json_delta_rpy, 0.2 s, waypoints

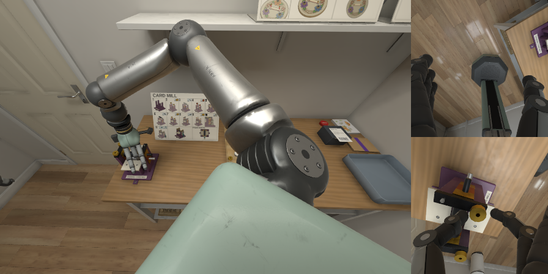R 569 -179 181, -2 2 -100, -85 53 3, 32, tips 0 -26 144, 23 100 132, 0 24 147, -23 100 131. L 594 192 372, 0 0 -100, 0 -100 0, 126, tips 0 76 145, 23 -74 147, 0 -74 147, -23 -74 147. Base. Head -54 48. Camera 103 -63 703, 39 -54 -75, -81 -59 0

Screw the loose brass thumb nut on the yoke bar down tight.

{"right": {"position": {"x": 0.5, "y": -0.9, "z": 0.1}, "rotation": {"roll": -0.4, "pitch": -0.1, "yaw": 27.5}, "thumb": {"thumb_x": 0.0, "thumb_y": -0.3, "thumb_z": -0.1}, "index": {"index_x": 0.0, "index_y": 3.0, "index_z": -2.0}, "middle": {"middle_x": 0.0, "middle_y": -0.6, "middle_z": -0.1}, "ring": {"ring_x": 0.0, "ring_y": 4.0, "ring_z": -3.0}}, "left": {"position": {"x": 0.0, "y": -0.1, "z": 0.2}}, "base": {"forward": -0.1, "left": 0.0, "turn_left": 0.0}}
